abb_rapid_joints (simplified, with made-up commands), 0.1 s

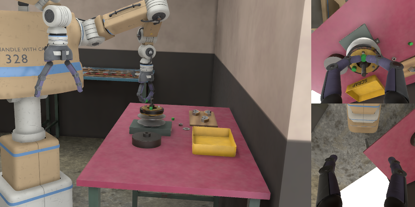R joints 127 -9 -98 98 -70 33 111, 284 7 280, 0 0 -100, 0 100 0, 126, tips 0 -74 146, 0 74 147. L joints 120 30 102 136 54 -1 32, 95 525 138, 0 0 -100, -25 97 0, 8, tips 0 14 130, 0 -11 131. Torso joints 540. Base. Camera 1329 -482 513, -73 64 -23, 65 76 3
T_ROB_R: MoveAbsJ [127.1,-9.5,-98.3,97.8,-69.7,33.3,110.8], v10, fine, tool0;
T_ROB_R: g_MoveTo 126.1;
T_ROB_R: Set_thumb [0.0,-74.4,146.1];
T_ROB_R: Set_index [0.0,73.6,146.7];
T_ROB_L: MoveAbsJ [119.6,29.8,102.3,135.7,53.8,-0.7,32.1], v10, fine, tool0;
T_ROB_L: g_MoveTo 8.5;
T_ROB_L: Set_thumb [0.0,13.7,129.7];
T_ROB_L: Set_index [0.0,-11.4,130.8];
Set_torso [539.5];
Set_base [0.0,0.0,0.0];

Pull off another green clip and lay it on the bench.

T_ROB_R: MoveAbsJ [127.1,-9.4,-98.3,97.9,-69.6,33.3,110.8], v10, fine, tool0;
T_ROB_L: MoveAbsJ [120.6,28.9,100.7,136.2,54.1,0.6,31.8], v80, fine, tool0;
T_ROB_L: g_MoveTo 0.0;
T_ROB_L: Set_thumb [0.0,-2.3,118.7];
T_ROB_L: Set_index [0.0,14.1,111.3];
